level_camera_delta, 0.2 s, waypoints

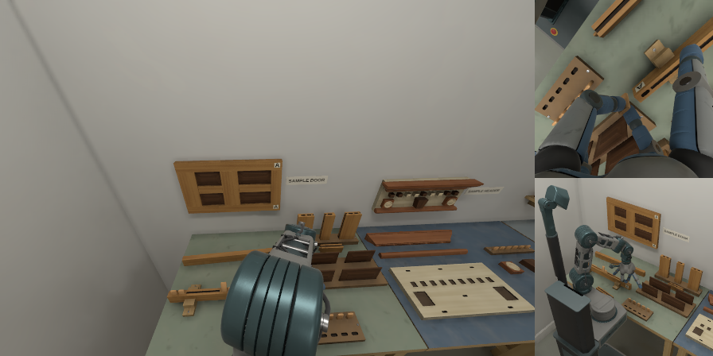R 88 651 333, 0 100 4, -5 -4 100, 0, tips 0 -9 155, 107 0 152, 0 10 157, -105 0 153. Base. Camera 784, 0 52 86, 100 0 0

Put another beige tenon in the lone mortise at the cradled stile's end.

R477504532503500501499t500533473i501500499m500450444r500500500 B500500500
